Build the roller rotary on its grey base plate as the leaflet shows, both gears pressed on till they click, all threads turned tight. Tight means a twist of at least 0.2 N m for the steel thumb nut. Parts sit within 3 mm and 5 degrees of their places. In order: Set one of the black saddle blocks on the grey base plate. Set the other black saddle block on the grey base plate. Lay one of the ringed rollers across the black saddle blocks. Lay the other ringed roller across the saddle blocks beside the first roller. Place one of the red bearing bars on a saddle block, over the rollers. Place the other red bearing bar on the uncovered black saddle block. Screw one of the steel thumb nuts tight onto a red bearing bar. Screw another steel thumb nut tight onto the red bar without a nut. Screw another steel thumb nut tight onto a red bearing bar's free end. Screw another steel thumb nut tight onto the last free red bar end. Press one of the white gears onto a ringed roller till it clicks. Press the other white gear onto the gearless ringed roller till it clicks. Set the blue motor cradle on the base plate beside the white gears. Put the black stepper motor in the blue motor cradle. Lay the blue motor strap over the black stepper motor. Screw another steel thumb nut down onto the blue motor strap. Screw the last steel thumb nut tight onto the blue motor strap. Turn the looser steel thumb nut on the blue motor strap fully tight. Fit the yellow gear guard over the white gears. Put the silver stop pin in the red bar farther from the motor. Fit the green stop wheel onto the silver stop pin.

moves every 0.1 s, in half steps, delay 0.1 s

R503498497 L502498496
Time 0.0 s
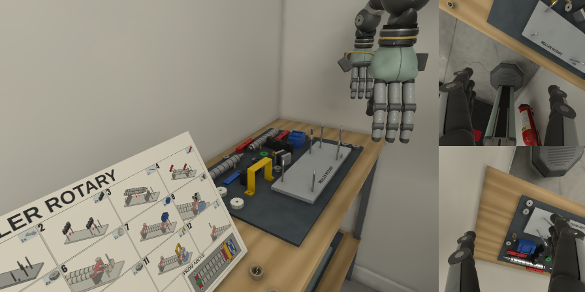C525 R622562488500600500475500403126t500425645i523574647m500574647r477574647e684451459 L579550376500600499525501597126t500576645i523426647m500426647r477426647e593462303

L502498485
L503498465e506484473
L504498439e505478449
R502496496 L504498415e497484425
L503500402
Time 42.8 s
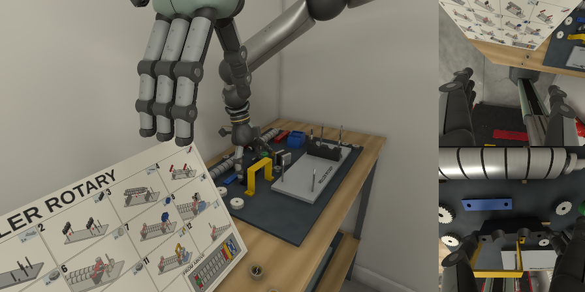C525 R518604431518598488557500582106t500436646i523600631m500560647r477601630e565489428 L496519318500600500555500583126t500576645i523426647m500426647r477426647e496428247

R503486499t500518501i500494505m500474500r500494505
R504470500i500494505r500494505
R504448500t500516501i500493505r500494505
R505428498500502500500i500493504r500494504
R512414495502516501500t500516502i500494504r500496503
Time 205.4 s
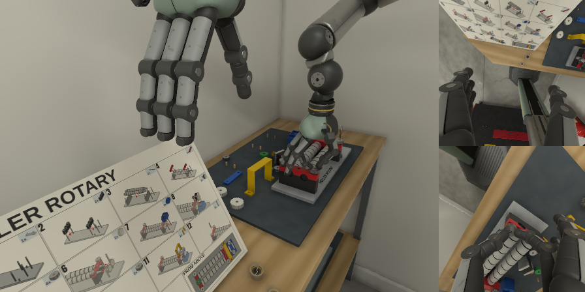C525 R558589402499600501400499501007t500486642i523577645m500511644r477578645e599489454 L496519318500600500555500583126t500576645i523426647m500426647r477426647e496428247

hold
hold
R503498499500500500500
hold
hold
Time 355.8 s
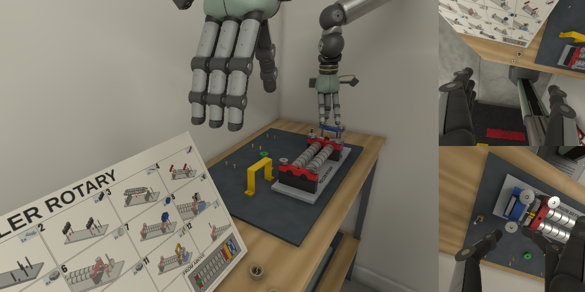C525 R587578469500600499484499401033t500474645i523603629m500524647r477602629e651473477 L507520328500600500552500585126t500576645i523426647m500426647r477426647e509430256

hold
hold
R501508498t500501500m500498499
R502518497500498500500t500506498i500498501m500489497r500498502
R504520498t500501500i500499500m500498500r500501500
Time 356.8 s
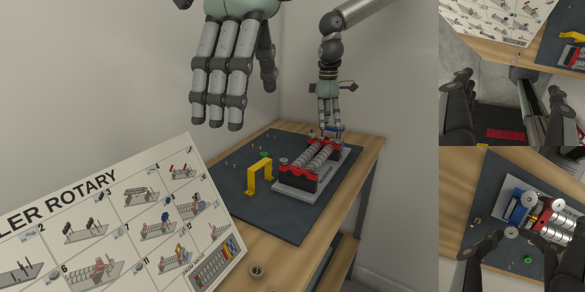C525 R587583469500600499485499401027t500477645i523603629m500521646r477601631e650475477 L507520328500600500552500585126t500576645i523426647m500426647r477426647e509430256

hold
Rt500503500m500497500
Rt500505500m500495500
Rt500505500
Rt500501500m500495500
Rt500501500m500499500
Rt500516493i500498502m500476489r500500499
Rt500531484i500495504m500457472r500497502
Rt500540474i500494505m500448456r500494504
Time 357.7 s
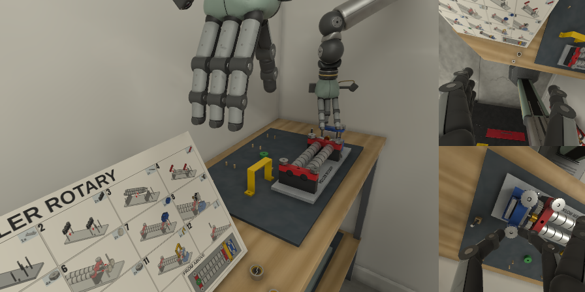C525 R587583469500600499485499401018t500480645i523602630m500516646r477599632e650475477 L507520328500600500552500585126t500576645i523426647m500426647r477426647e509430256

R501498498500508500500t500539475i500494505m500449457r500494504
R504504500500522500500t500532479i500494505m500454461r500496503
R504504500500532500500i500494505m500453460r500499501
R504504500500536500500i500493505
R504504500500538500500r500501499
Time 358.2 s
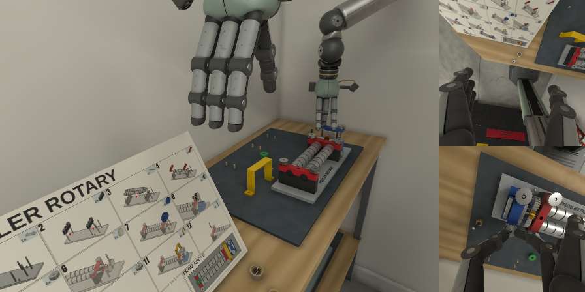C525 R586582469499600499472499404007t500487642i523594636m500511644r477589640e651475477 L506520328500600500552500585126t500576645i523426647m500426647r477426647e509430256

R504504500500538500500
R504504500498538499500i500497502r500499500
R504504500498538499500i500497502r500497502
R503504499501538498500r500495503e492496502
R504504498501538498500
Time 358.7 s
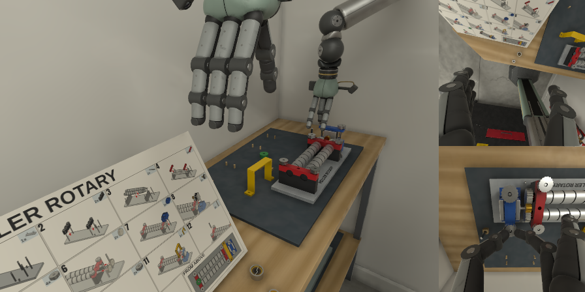C525 R586582469499600499439499421007t500486642i523587641m500511644r477588641e651475477 L506520328500600500552500585126t500576645i523426647m500426647r477426647e509430256

R504504498500538500500
R505504499498538499500
R505504499498538499500
R504504498500536500500
R504504498500538500500i500501499r500498501
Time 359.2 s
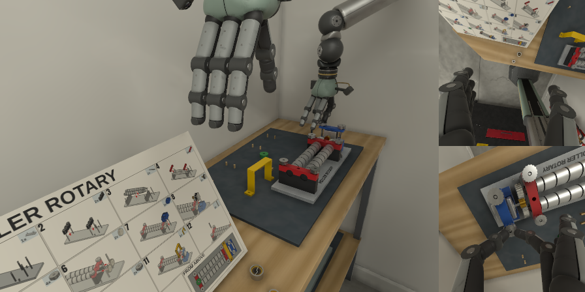C525 R586582469500600499417499444007t500486642i523586642m500511644r477584643e651475477 L506520328500600500552500585126t500576645i523426647m500426647r477426647e509430256

R504504498500538500500
R504504498500538500500
R505504496498538499500i500498501
R505504496498538499500i500496502r500499500
R505504496500538500500
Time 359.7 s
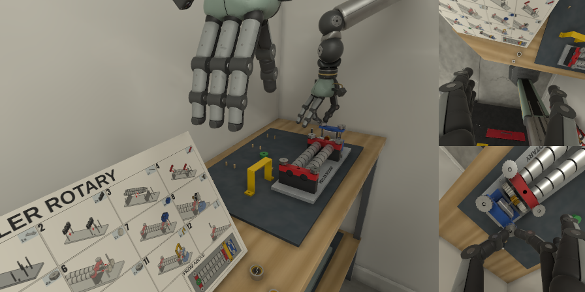C525 R586582470500600500402500478007t500486642i523586642m500511644r477583643e651476476 L507520328500600500552500585126t500576645i523426647m500426647r477426647e509430256

R505504496500538500500i500497502r500498500
R503504495498538499500i500497501r500497501
R503504495498538499500
R503504495500538500500e497498501
R503504495500538500500i500497501r500498501
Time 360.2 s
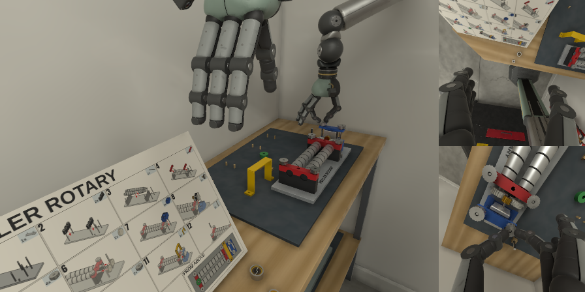C525 R586582470500600500400500509007t500486642i523581644m500511644r477579644e651477476 L507520328500600500552500585126t500576645i523426647m500426647r477426647e509430256

R503504495498538499500
R503504495498538499500
R503504495500538500500
R501504494500530500500
hold
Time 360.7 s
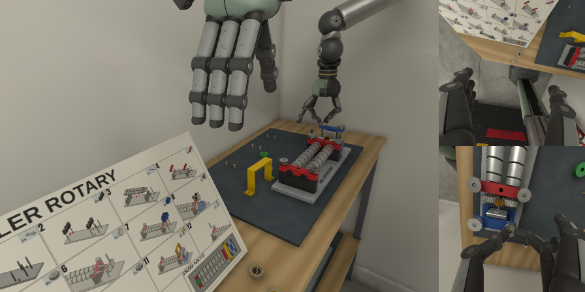C525 R587582470500600500410500544007t500486642i523578645m500511644r477578645e651477476 L507520328500600500552500585126t500576645i523426647m500426647r477426647e509430256

R501504494
hold
hold
R501504494499518502500
R501504494499534502500
R501504494498540499500
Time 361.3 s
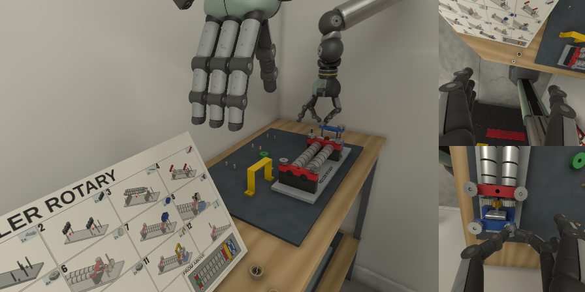C525 R587582470500600500414500551007t500486642i523578645m500511644r477578645e652477476 L507520328500600500552500585126t500576645i523426647m500426647r477426647e509430256

R501504494498538499500
R501504494500524500500
hold
hold
R500504493497518501500
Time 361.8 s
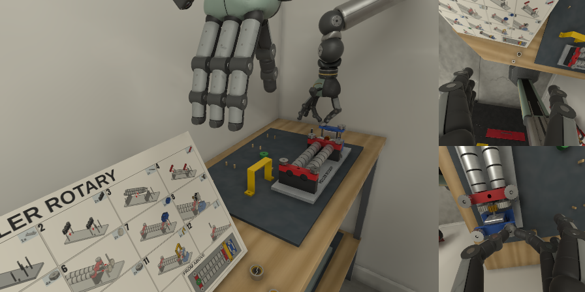C525 R587582470500600500429500570007t500486642i523578645m500511644r477578645e652478476 L507520328500600500552500585126t500576645i523426647m500426647r477426647e509430256

R500504493497534501500
R500504493500540500500e490500501
R500504493500538500500
R500504493500524500500
hold
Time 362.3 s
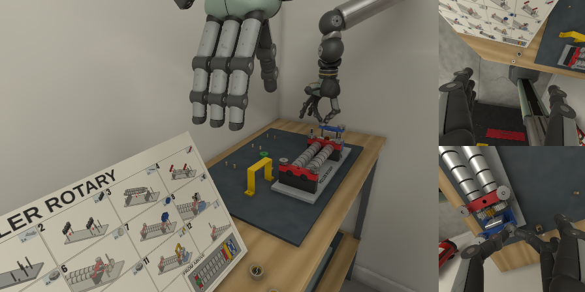C525 R587582470500600500449500586007t500486642i523578645m500511644r477578645e652477476 L507520328500600500552500585126t500576645i523426647m500426647r477426647e509430256

hold
R500504493499516502500
R500504493499530502500
R500504493500534500500
R499504495498532499500
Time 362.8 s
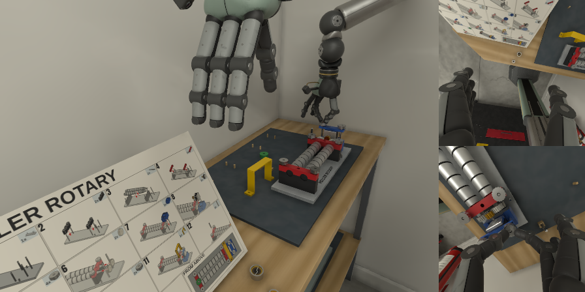C525 R587582470500600500463500593007t500487642i523578645m500511644r477578645e652478476 L507520328500600500552500585126t500576645i523426647m500426647r477426647e509430256

R499504495498522499500
hold
hold
R501498498500500500500
hold
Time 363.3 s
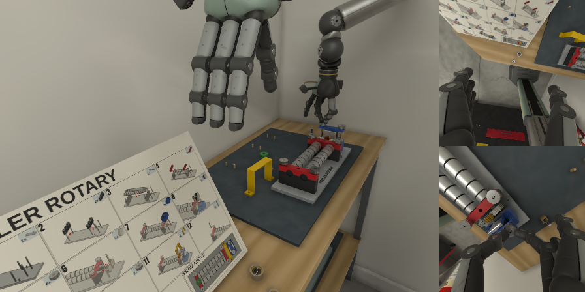C525 R587582470500600500475501597007t500487642i523578645m500511644r477578645e652478476 L507520328500600500552500585126t500576645i523426647m500426647r477426647e509430256

hold
hold
hold
Rt500527484i500504498m500460470r500505498
Rt500510496i500515492m500482491r500515492
Rt500493502i500518489m500506501r500516491
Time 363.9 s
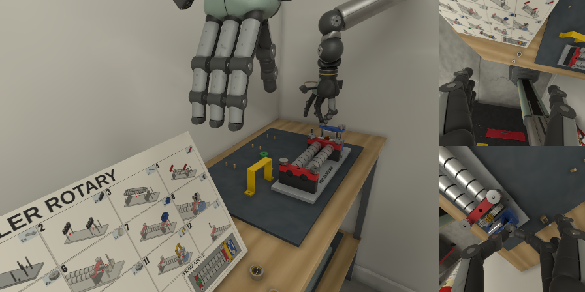C525 R587582470501600499474501597007t500486642i523583643m500511644r477583643e652478476 L507520328500600500552500585126t500576645i523426647m500426647r477426647e509430256

Rt500490503i500517489m500511503r500513491
Rt500488503i500512491m500514503r500512491
Rt500487503i500508493m500510502r500510492
Rt500489502m500503500
R501500498500498500500t500496501
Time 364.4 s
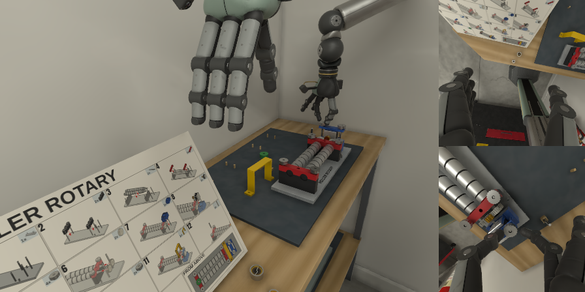C525 R587582470501600499475501597031t500474645i523601630m500523647r477601630e652478476 L507520328500600500552500585126t500576645i523426647m500426647r477426647e509430256

R500502496499466502500t500501500
R499504495501424503500t500503500i500501500
R500502496502402501500i500500501
R502500497500396500500i500500501
R501498498500396500500e492492502
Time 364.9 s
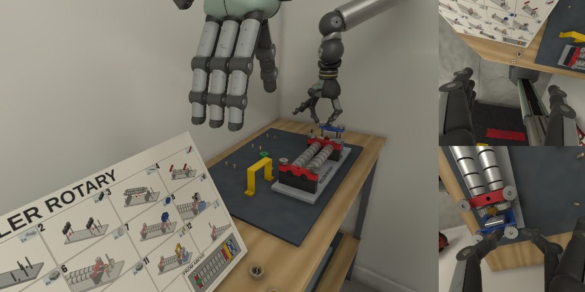C525 R587583469500600499420500560029t500475645i523603629m500522647r477602629e652478476 L507520328500600500552500585126t500576645i523426647m500426647r477426647e509430256

R500498500500396500500
R501498498500396500500i500501499
R504498498500396500500
R502498497499394502500
R501498498499394502500e495494501
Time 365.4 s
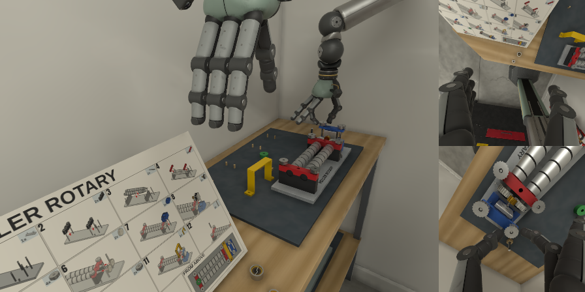C525 R587583469500600499405500468029t500476645i523601630m500522647r477602629e652477476 L507520328500600500552500585126t500576645i523426647m500426647r477426647e509430256

R501498498500396500500
R501498498502394501500
R501498498502394501500e490494501
R501498498500396500500
R501498498500430500500
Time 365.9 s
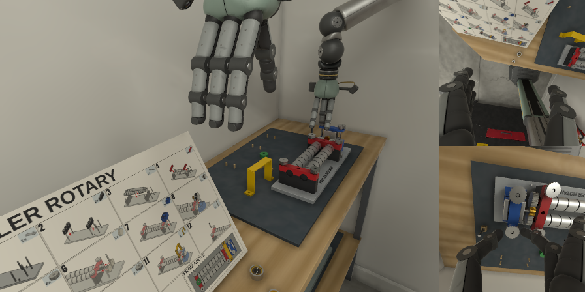C525 R587582469500600499473499404029t500476645i523601630m500522647r477602629e651475477 L507520328500600500552500585126t500576645i523426647m500426647r477426647e509430256

R503500499500472500500
R501498498
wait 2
R502498497
R501498494t500502500i500501499m500499500
Rt500506500m500496500
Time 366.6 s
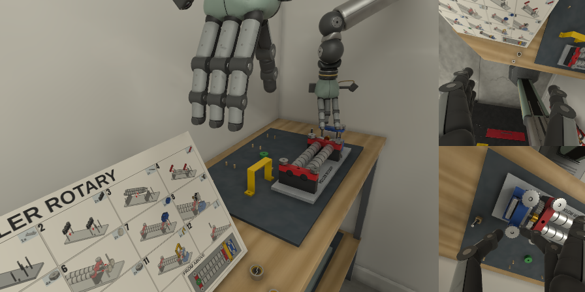C525 R587583469500600499485499401029t500476645i523601630m500522647r477602629e651475477 L507520328500600500552500585126t500576645i523426647m500426647r477426647e509430256

Rm500495500
Rt500503499m500495500
Rt500500499m500495500
Rt500514495i500501499m500482493r500498501
Rt500530486i500498501m500462478r500494505
Rt500541474i500495504m500449458r500494505
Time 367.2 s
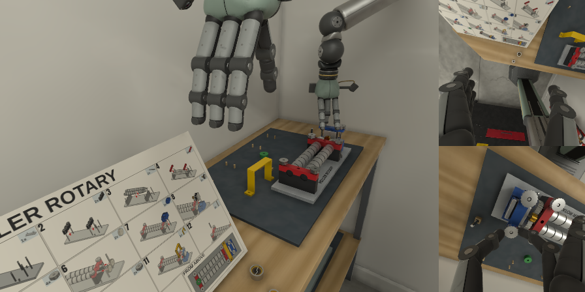C525 R587583469500600499485499401021t500479645i523601631m500517647r477602630e651475477 L507520328500600500552500585126t500576645i523426647m500426647r477426647e509430256

Rt500541474i500494505m500449458r500494505
R507504500500512500500t500533478i500495504m500453461r500494505
R507502500500526500500i500496503m500453460r500493505
R508502498500536500500r500493504
R507502497499538497500i500497502r500493504
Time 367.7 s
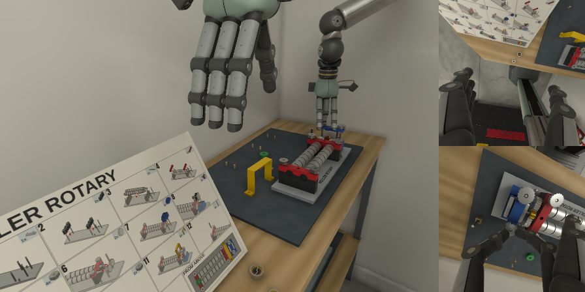C525 R586582469499600500477499403009t500487643i523592638m500513645r477593637e651475477 L506520328500600500552500585126t500576645i523426647m500426647r477426647e509430256

R507502497499538497500r500493504
R507502497498540499500r500493504
R507502497500540500500r500493504
R508502495498538499500i500499501r500494503
R508502495498540499500e493500500
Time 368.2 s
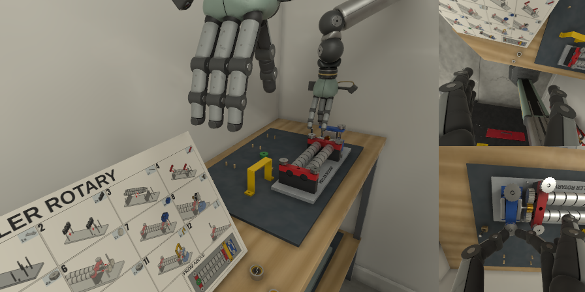C525 R586582469499600500446499416009t500487643i523589640m500513645r477582643e651476476 L506520328500600500552500585126t500576645i523426647m500426647r477426647e509430256

R508502495498540499500e493500500
R506502494498540499500e493502500
R506502494498540499500e497502501
R506502494498540499500
R506502494498540499500
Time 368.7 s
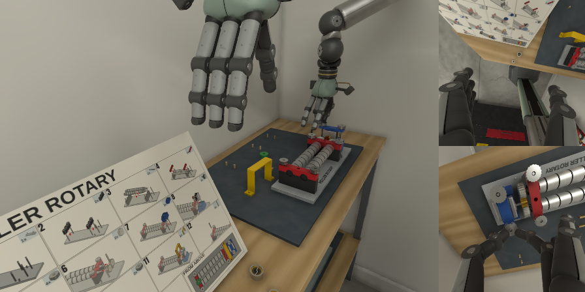C525 R586582470499600500421499439008t500487643i523587642m500513645r477579645e651476476 L507520328500600500552500585126t500576645i523426647m500426647r477426647e509430256

R507504492498540499500
R508504491498540499500
R506504490498540499500
R506504490498540499500
R505504491498540499500
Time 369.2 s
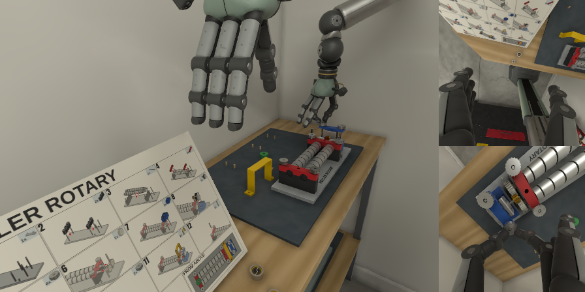C525 R586582470499600500404499473007t500487643i523587642m500511644r477579645e652476476 L507520328500600500552500585126t500576645i523426647m500426647r477426647e509430256

R505506491498540499500
R505506491498540499500
R503506490498540499500
R503506490498540499500
R503506490497542501500
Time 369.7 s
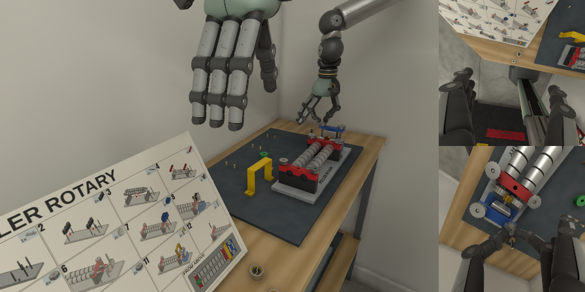C525 R586582470500600501400499502007t500487643i523587642m500511644r477579645e652477476 L507520328500600500552500585126t500576645i523426647m500426647r477426647e509430256

R503506490497542501500e493500500
R502506492497540501500
R502506489497534501500
R500506488497526501500
R499506486498520499500
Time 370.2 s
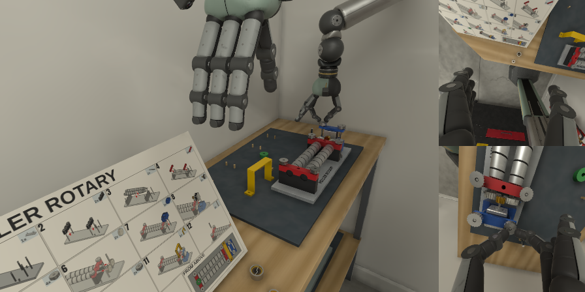C525 R587581471500600500406500535008t500487643i523587642m500512645r477579645e652477476 L507520328500600500552500585126t500576645i523426647m500426647r477426647e509430256

R499506486497516501500
R498506485497514501500
R498506485499514502500
R496506484499512502500
R495504485
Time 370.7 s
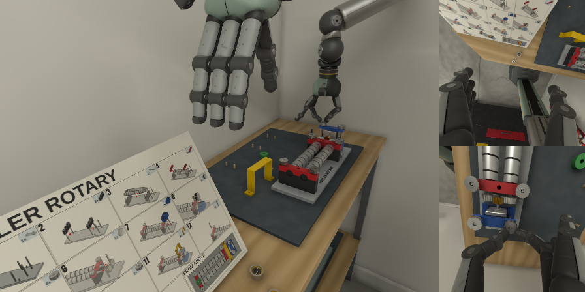C525 R588582471500600501411500545007t500487642i523587642m500512644r477579645e652477476 L507520328500600500552500585126t500576645i523426647m500426647r477426647e509430256

hold
hold
R500498496500500500500
hold
hold
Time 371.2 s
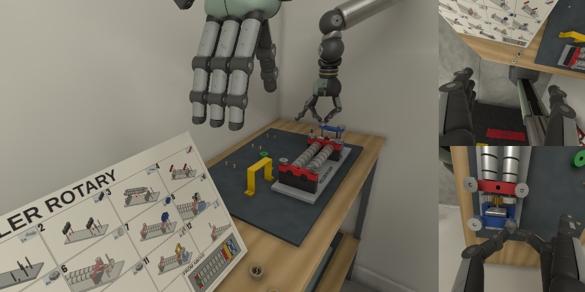C525 R588582471500600501411500546007t500487642i523587642m500512644r477579645e652477476 L507520328500600500552500585126t500576645i523426647m500426647r477426647e509430256

R499498495
R502498497500500500500
hold
hold
hold
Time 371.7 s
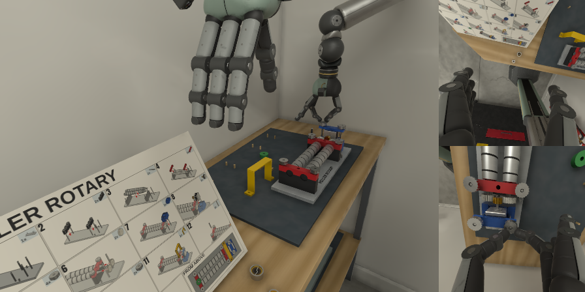C525 R588582471501600501411500546007t500487642i523587642m500512644r477579645e652477476 L507520328500600500552500585126t500576645i523426647m500426647r477426647e509430256

R501498498500500500500
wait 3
Ri500502499r500499501
Rt500527484i500504497m500459469r500503499
Rt500510495i500508494m500480489r500513493
Rt500492502i500513490m500505501r500516491
Rt500487503i500512490m500513502r500519487
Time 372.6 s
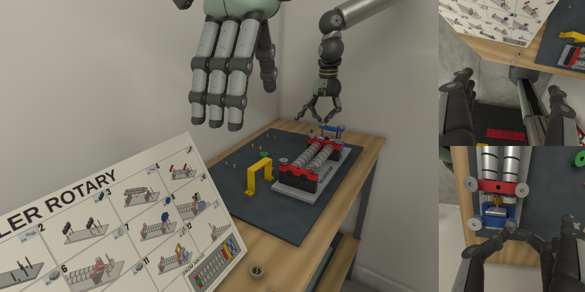C525 R588582471501600501411500546007t500487642i523591638m500512644r477586642e652477476 L507520328500600500552500585126t500576645i523426647m500426647r477426647e509430256

Rt500484503i500509493m500515502r500514489
Rt500488502m500511502r500507494
Rt500495501m500504501r500504497
Rt500499500r500503497
R500492493499502502500t500501500r500503497
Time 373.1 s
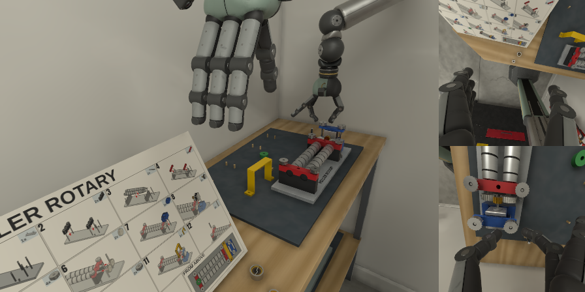C525 R588582471501600501411500546034t500473645i523603629m500525647r477600632e652477476 L507520328500600500552500585126t500576645i523426647m500426647r477426647e509430256

R495484485496502502500
R486478480
R476476474500494500500t500499500
R457482462500484500500t500496500m500504500
R440492449500472500500t500493500m500507500
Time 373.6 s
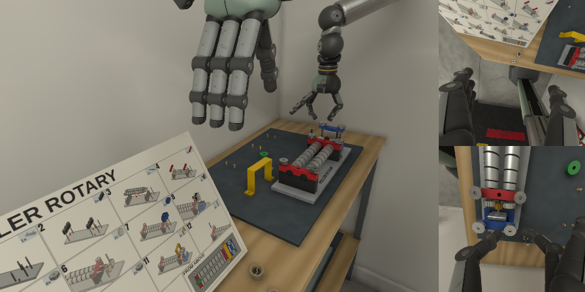C525 R584577467500600500410500544033t500474645i523603629m500525647r477603629e648477477 L507520328500600500552500585126t500576645i523426647m500426647r477426647e509430256

R430498439500464500500t500490500m500510500
R428500438500460500500t500488500m500512500
R430498439500458500500t500487500m500512500e409502492
R428498438500454500500t500487500m500512500
R428498438500452500500t500487500m500512500
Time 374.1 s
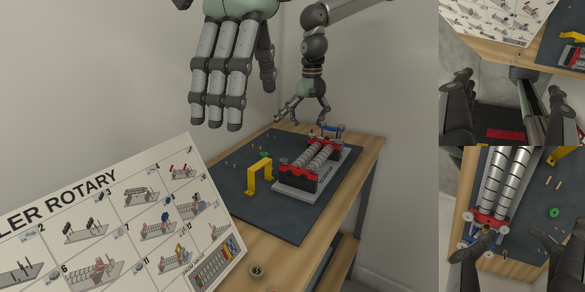C525 R566577453500600499401500514058t500462645i523603629m500537647r477603629e630479476 L506520328500600500552500585126t500576645i523426647m500426647r477426647e509430256

R429498436499450502500t500487500m500512500e405492475
R428498438499450502500t500487500m500512500e404482470
R429498440502450501500t500489500m500511500e411492465
R430502439500452500500m500507499e411500458
R430504439499454502500e416502454
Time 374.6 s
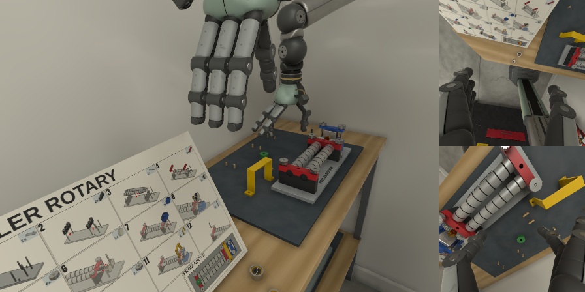C525 R544577435500600500407500464096t500443645i523603629m500556647r477603629e600477466 L506520328500600500552500585126t500576645i523426647m500426647r477426647e509430256

R429512440499456502500e417504447
R434522443501460503500
R446534451502466501500
R460540462500472500500
R475536476499482502500
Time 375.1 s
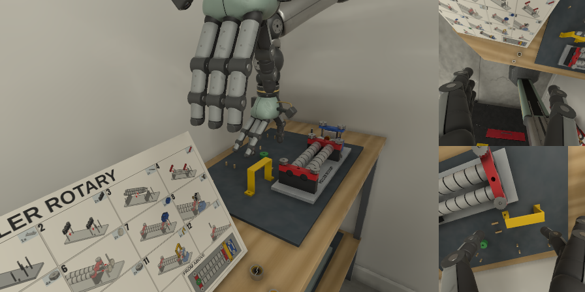C525 R528582421500600500424500435100t500441645i523603629m500558646r477603629e585479455 L506520328500600500552500585126t500576645i523426647m500426647r477426647e509430256

R485526486499490502500
R494514494499494502500
hold
R502500501
hold
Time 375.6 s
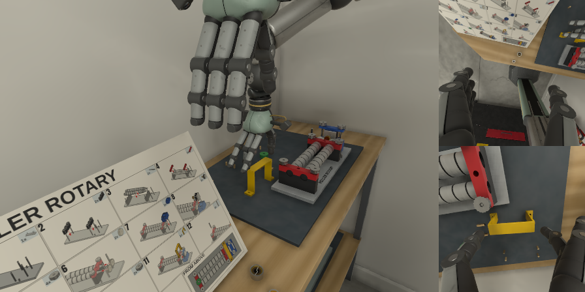C525 R523589417500600499432499427100t500441645i523603629m500558646r477603629e580483450 L506520328500600500552500585126t500576645i523426647m500426647r477426647e509430256

hold
R504508500502500501500
R504522500
R504528500
R503526502t500501499m500499500
